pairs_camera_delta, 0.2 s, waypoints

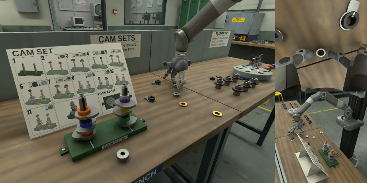R 232 -38 917, -3 90 44, -19 -44 88, 39, tips 0 -32 158, 30 122 160, 0 30 160, -30 125 157. Camera 362, 3 -90 -43

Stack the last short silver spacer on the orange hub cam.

position x=+0 y=+0 z=+0 rotation rx=+0.2 ry=+0.5 rz=+0.2 grip=-9 thumb thumb_x=+0 thumb_y=+5 thumb_z=+0 index index_x=+0 index_y=+3 index_z=-3 middle middle_x=+0 middle_y=-5 middle_z=+0 ring ring_x=+0 ring_y=+0 ring_z=+0
